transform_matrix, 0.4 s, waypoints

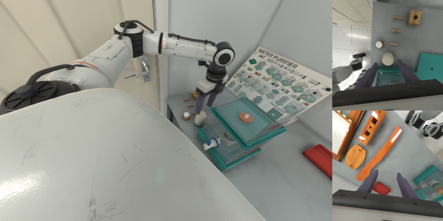R 469 -298 258, 20 6 -98, -28 96 0, 67. L 495 277 134, 0 0 -100, 100 0 0, 72. Base. Head 54 49. Camera 115 63 567, 38 53 -75, 81 -58 0
right matrix: -0.939 -0.278 0.203 0.469 -0.271 0.960 0.063 -0.298 -0.212 0.004 -0.977 0.258; gripper: 0.067
left matrix: 0.001 1.000 -0.005 0.495 1.000 -0.001 -0.002 0.277 -0.002 -0.005 -1.000 0.134; gripper: 0.072
base: 0.000 0.000 0.000
head: 0.949 0.854

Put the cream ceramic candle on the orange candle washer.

left matrix: 0.001 1.000 -0.005 0.497 1.000 -0.001 -0.002 0.277 -0.002 -0.005 -1.000 0.057
